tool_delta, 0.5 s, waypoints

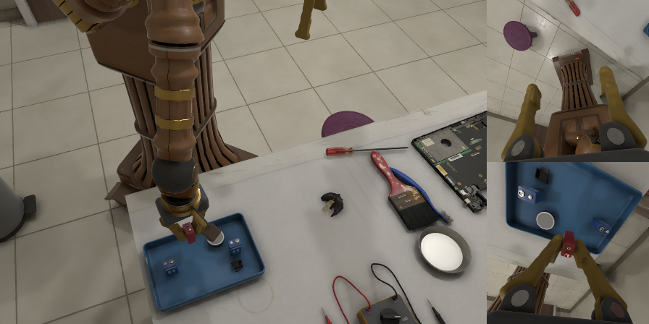R -105 705 345, 0 100 0, -89 0 -46, 16. L 149 469 723, 0 100 0, -42 0 -91, 100. Camera 792, 1 81 59, 100 -1 0

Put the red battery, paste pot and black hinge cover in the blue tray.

R543492541500500507494 L500500500
